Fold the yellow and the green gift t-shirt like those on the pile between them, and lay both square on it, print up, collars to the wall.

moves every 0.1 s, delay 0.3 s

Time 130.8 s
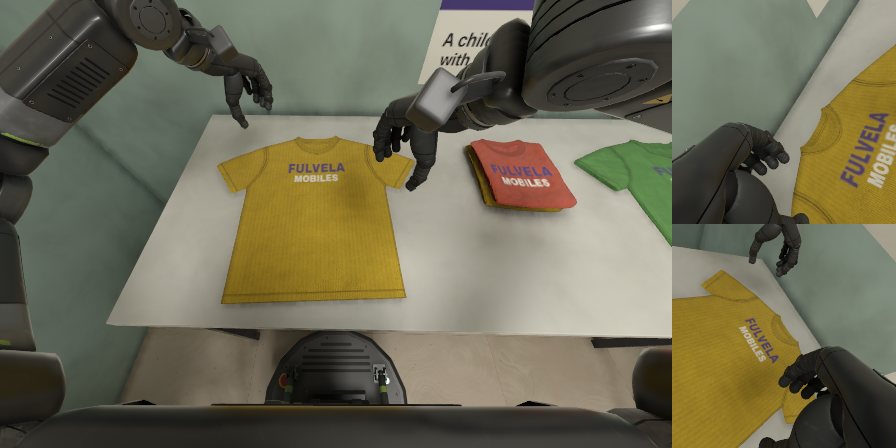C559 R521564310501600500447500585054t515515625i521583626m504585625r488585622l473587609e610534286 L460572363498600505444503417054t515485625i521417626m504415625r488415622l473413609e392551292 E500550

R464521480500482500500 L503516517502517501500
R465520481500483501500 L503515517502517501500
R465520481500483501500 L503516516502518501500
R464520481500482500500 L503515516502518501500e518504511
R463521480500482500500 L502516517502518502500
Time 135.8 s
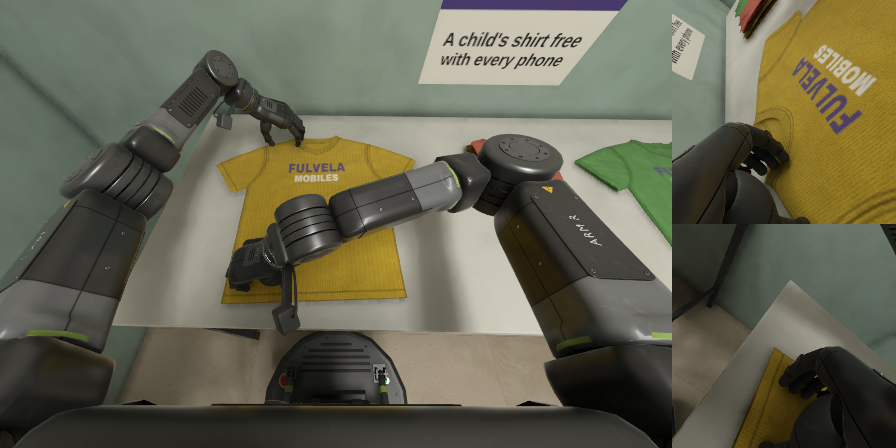C559 R466610281500600500400500504060t515510625i521584626m504585625r488585622l473587609e565562306 L465610387501598520400501498060t515490625i521416626m504415625r488415622l473413609e422564305 E500550

R501503499 L500502499
R501503499 L500503499
hold
hold
R501502499
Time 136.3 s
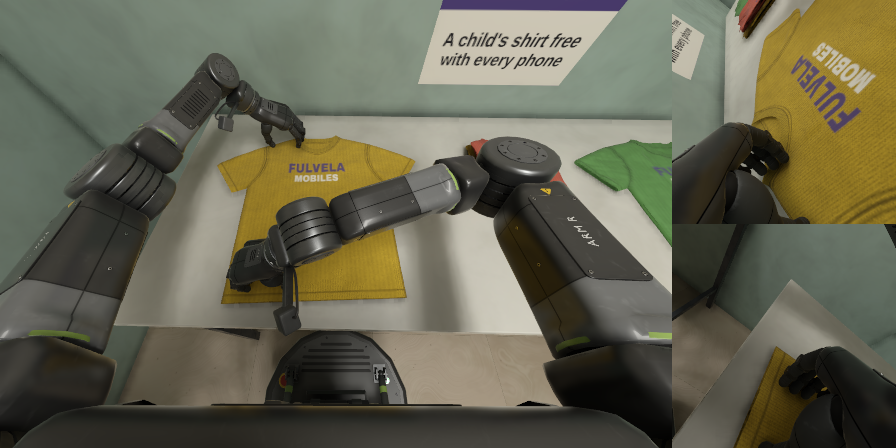C559 R466611282500600500400500504060t515509625i521584626m504584625r488585622l473587609e565563306 L465611387501598521400502498060t515490625i521416626m504415625r488415622l473413609e423564306 E500550

hold
L500503500
R501502499500500500500
Ri500501499 L500502499i501499500
hold
Lt500501500
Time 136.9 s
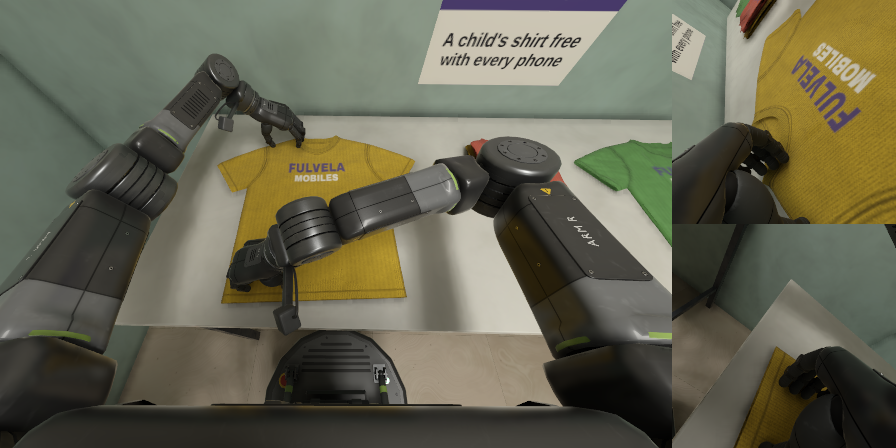C559 R466611282500600500400500504060t515509625i521584626m504584625r488585622l473587609e565563306 L465611387502598521400502498060t515491625i521416625m504415625r488415622l473413609e424564306 E500550

Rt501500499m500501500 L500503499
Ri500500501m500501501
Lt500501499i500499500
Rt501500500
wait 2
Rt500506501i500497500m500496500r500496500l500495500 Lt500495501i500504500m500504500r500504500l500505500
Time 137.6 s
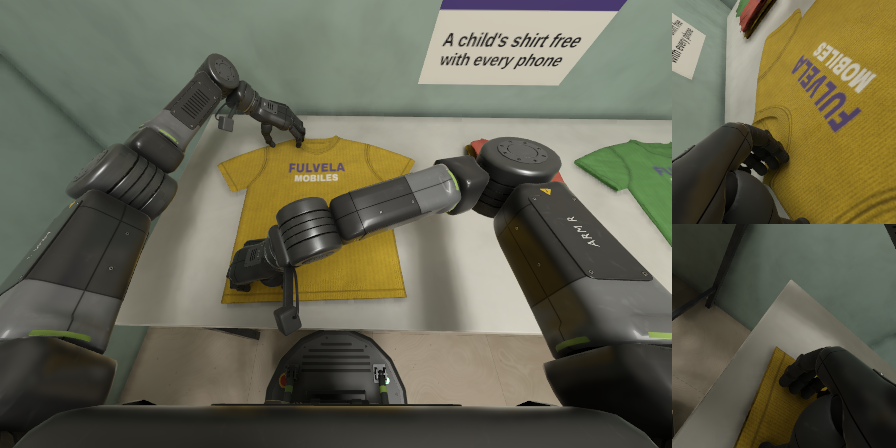C559 R466611282499600500400499504060t515509624i521584626m504584625r488585622l473587609e565563306 L465611387502598521400502498061t515491624i521416625m504415625r488415622l473413609e423564306 E500550

Ri500496500m500495500r500495500l500494500 Lt500493501i500505500m500505500r500505500l500506500
Ri500496500r500495500l500494500 Li500505500m500505500r500505500l500506500
Rt500505500i500495500m500495500r500495500l500494500 Lt500496500i500505500m500505500r500505500l500506500
Ri500495500m500495500r500495500l500494500 Lt500496500i500505500m500505500r500505500l500506500
Rt500504500i500495500m500495500r500495500l500494500 Li500505500m500505500r500505500l500506500
Rt500505500i500495500m500495500r500495500l500494500 Lt500496500i500505500m500505500r500505500l500506500
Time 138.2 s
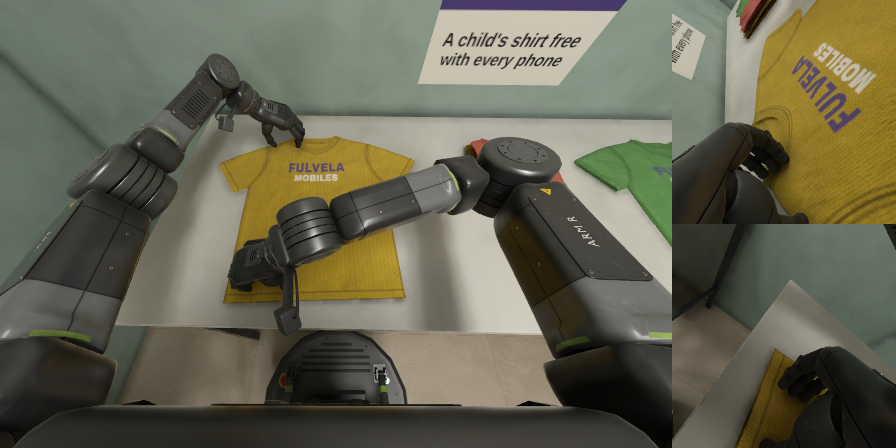C559 R466611282499600500400499504051t515513624i521579626m504579625r488578622l473578609e565563306 L465611387501598521400502498050t515486625i521419625m504422625r488422622l473422609e423564306 E500550

Ri500495500m500495500r500495500l500495500 Lt500496500i500505500m500505500r500505500l500505500
Rt500505500i500494500m500495500r500495500l500495500 Lt500495500m500505500r500505500l500505500
Rt501505500i500494500m500495500r500495500l500495500 Lt500495500i500505500m500505500r500505500l500505500
Rt501505500i500494500m500495500r500495500l500495500 Lt500495500m500505500r500505500l500505500
Rt501506500i500494500m500495500r500495500l500495500 Lt500495500m500505500r500505500l500505500
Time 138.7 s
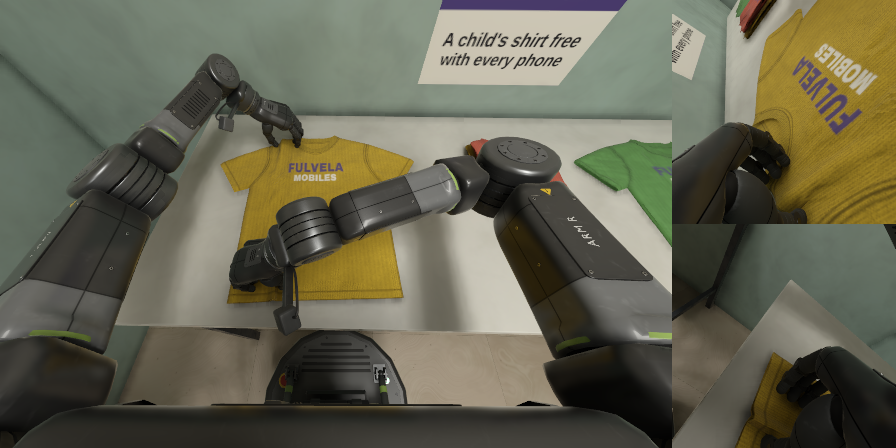C559 R466611282499600500400499504041t514516624i521573626m504572625r488571622l472570609e565563306 L465611387501598521400502498041t515481625i521422625m504429625r488429622l472430609e423564306 E500550

Rt500506500i500494500m500495500r500495500l500495500 Lt500494500i501504500m500505500r500505500l500505500
Rt500506500i500494500m500495500r500495500l500495500 Lt500494500i501504500m500505500r500505500l500505500
Rt500506500i500494500m500495500r500495500l500495500 Lt500494500m500505500r500505500l500505500
R501502499t501507500i500494500m500495500r500495500l500495500 Lt500494500i500504501m500505500r500505500l500505500
Rt501507500i500494500m500495500r500495500l500495500 Lt500494500m500505500r500505500l500505500
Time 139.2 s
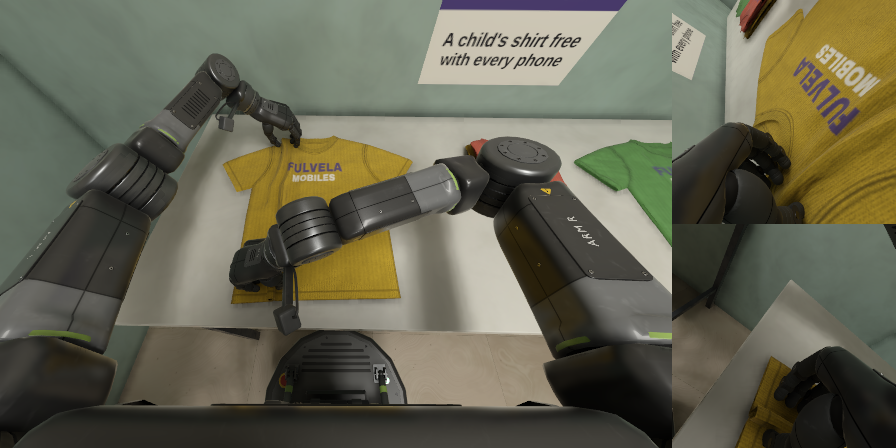C559 R466611282500600500400500504027t514522625i521564626m504565625r488563622l472562609e565563306 L465611387501598521400502498028t515474625i521425625m504437625r488437622l472438609e423564306 E500550

Rt501507500i500494500m500495500r500495500l500495500 Lt500494500i500505500m500505500r500505500l500505500
Rt500507500i500493500m500495500r500494500l500495500 Lt500494500i500507500m500506500r500505500l500505500
Rt500508499i500493499m500495500r500494500l501495500 L498503499t500494499i500508499m500506499r500505500l500505500
Rt500508500i500493499m500495500r500494500l501495500 Lt500494499m500506499r500505500l501505500
R501502500t501508499i500493498m500495500r500494500 Lt500494500i500507500m500506500r500506500
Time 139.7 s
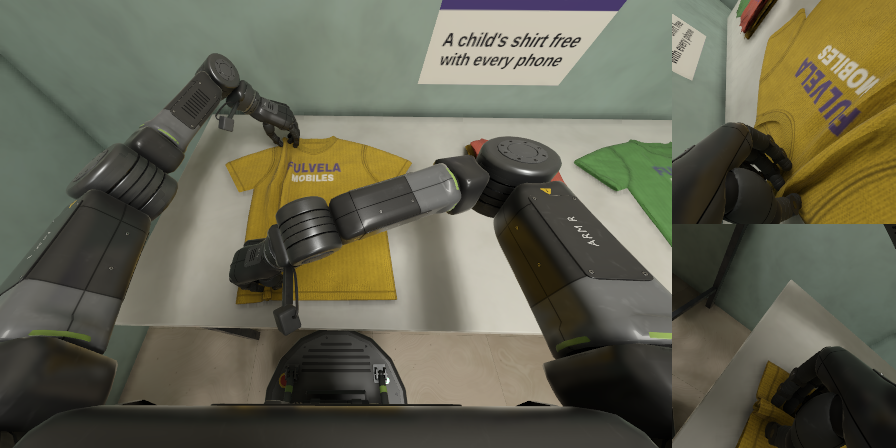C559 R466611282500600500400500504010t515530625i521554626m504556625r488554622l472553609e565563306 L465610387502598521400502498012t515465625i521429626m504446626r488445622l472447609e423564306 E500550

Rt501503499m500494499 Lm500506500r500505500
Rm500494500 Lt500494500i501505500
Rt501514496i499494498m501498498r500498499 L498504499t500493499i501507499
Rt503527491i499488495m501496497 Lt500496499i500507500
R501502499t505538484i498482492m501493495 Li500506500
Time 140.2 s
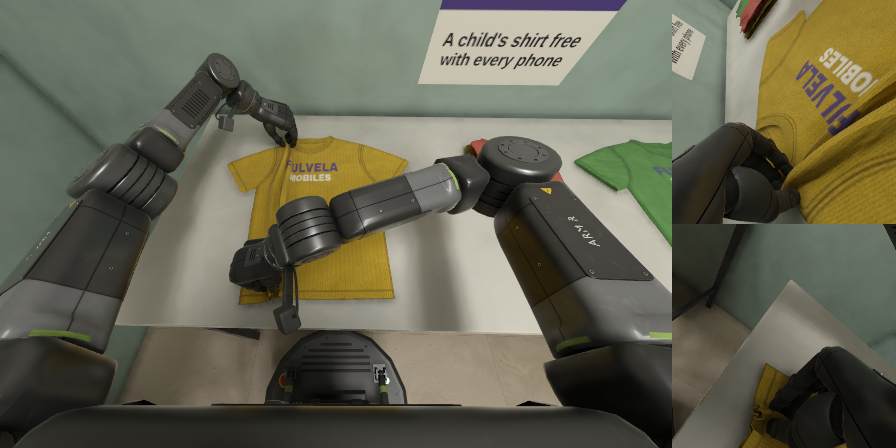C559 R466611282500600500400500504003t515531625i521550625m503550626r487548622l473549609e565563306 L465610387502598521400502498004t515462626i521437626m504449628r488452622l473451609e423564306 E500550

Rt505538483i498481491 L499503499t500485495i500505498m500507496r500499500l500499500
Rt505538482m501491495 Lt502471489i500511495m501510494r500500499
Lt504461482i499516493m502513493
Ri498480490 Lt503462481
hold
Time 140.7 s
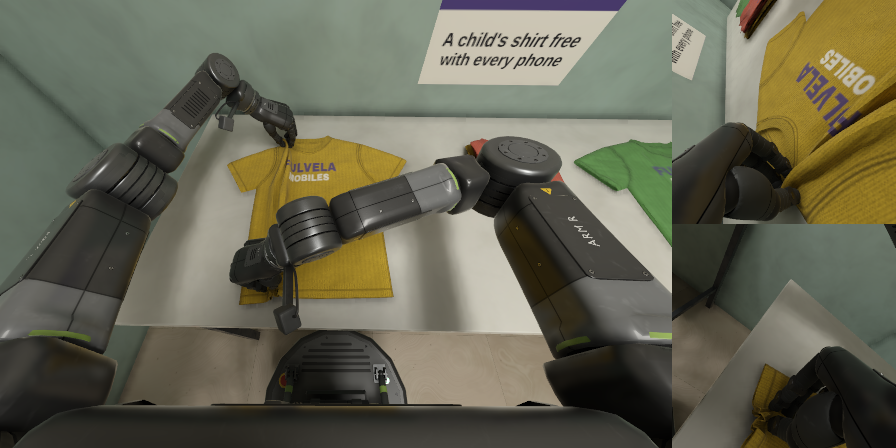C559 R466611282500600500400500504001t514535625i521551626m504551625r487547622l473549609e565563306 L465611387501598521400502498000t516459625i521442625m503449627r488452622l473450609e423564306 E500550

L499503499i499517493r500500501
hold
R501503499
Lt503466482
R501502499
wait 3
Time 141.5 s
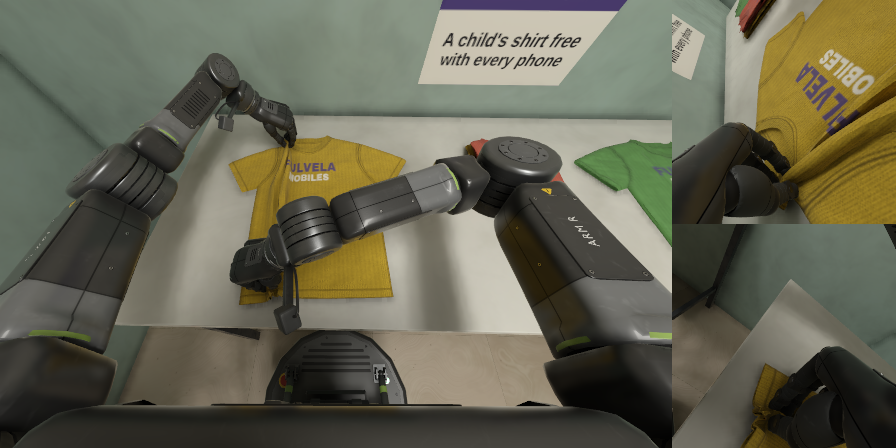C559 R466611282500600500400500504001t515535625i522551626m505552625r487547622l473549609e565563306 L465611387501598521400502498000t516456625i520440625m501450627r488453622l473450609e423564306 E500550

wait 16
R500500498 L500500499
R500497498 L500497499501500501500
R500495498 L500495499
R500493498 L500493499
R501492498 L500492499500500501500
R501491498 L501491499
R501487498500500501500 L501487499501500499500
R501482498500500502500 L501482498502500498500
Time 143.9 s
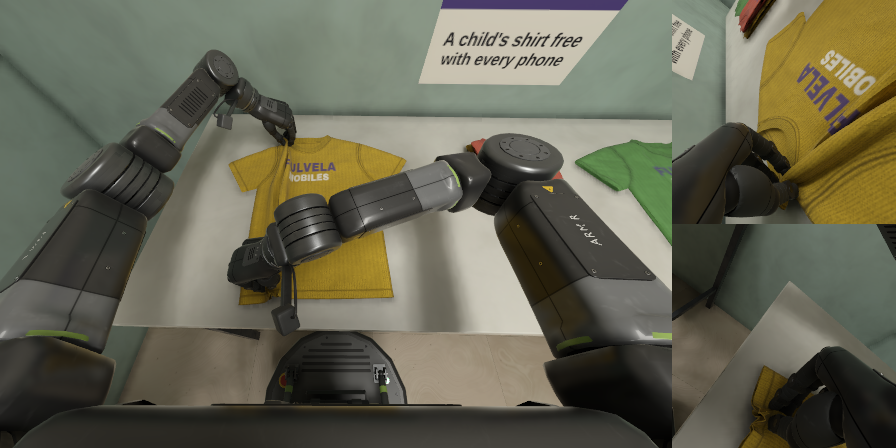C559 R466608281500600500400500504001t515535625i522551626m505552625r487547622l473549609e565561306 L465608387500598521400501499000t517456625i520440625m501450627r488453622l473450609e422563305 E500550

R501480499500500503500 L500479498502500497500
R502479499500500503500 L501478498502500497500
R502479499500500503500 L500479499502499497500
R502479499500500503500 L501479499502500497500
R501480499500500504500 L501479498502500496500
